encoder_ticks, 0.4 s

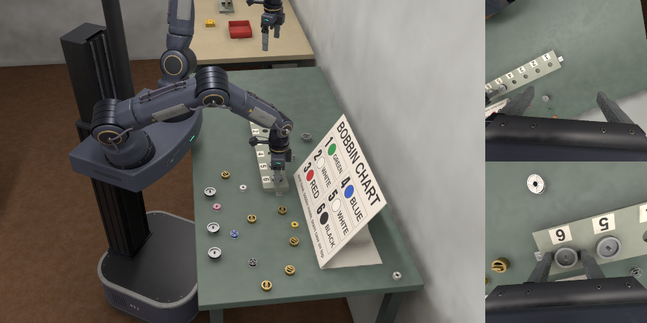R joints -26 74 6 72 -32 49 32, 498 89 39, 0 0 -100, -35 94 0, 51. L joints 10 -1 -25 95 -17 75 -32, 310 479 344, 0 0 -100, 0 100 0, 110. Torso joints 581. Base. Camera 889 -1094 1155, -31 70 -65, 91 41 0
1748,2891,2113,2863,1686,2603,2414,51,2162,2035,1760,3129,1850,2898,1679,110,581,0,0,2048

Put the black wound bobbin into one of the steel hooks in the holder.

1781,2801,2105,2929,1700,2612,2412,41,2162,2035,1760,3129,1850,2899,1680,110,581,0,0,2048
